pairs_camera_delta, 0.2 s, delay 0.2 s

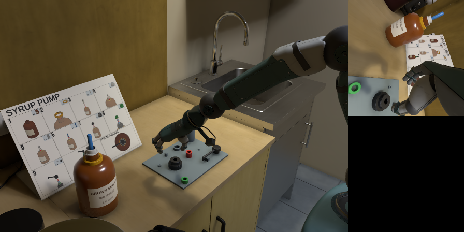R -8 107 1044, -3 59 81, -100 2 -5, 58, tips 15 10 124, 23 83 126, 6 83 125. Camera 1500, 0 -88 -48

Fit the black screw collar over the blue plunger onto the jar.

position x=+11 y=+23 z=+28 rotation rx=-0.3 ry=+1.9 rz=+1.0 grip=+1 thumb thumb_x=+0 thumb_y=+0 thumb_z=+0 index index_x=+0 index_y=+0 index_z=+0 middle middle_x=+0 middle_y=+0 middle_z=+0
